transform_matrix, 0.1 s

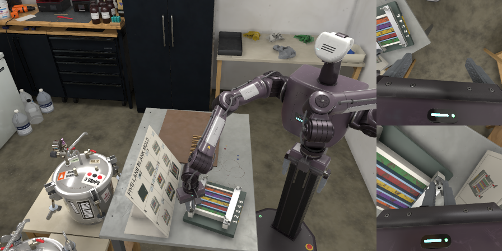R 655 -236 86, 1 1 -100, 90 -45 1, 14. L 513 124 404, 0 0 -100, 0 100 0, 110. Base. Camera 1259 276 1162, -59 -51 -62, -65 76 -1
right matrix: 0.446 0.895 0.009 0.655 0.895 -0.446 0.006 -0.236 0.009 0.005 -1.000 0.086; gripper: 0.014
left matrix: -1.000 0.000 -0.002 0.513 0.000 1.000 0.001 0.124 0.002 0.001 -1.000 0.404; gripper: 0.110
base: 0.000 0.000 0.000

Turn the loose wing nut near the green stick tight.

right matrix: 0.813 0.581 0.010 0.655 0.582 -0.814 0.002 -0.237 0.009 0.004 -1.000 0.086; gripper: 0.000
left matrix: -1.000 0.000 -0.001 0.512 0.000 1.000 0.001 0.123 0.001 0.001 -1.000 0.404
base: 0.000 0.000 -0.001
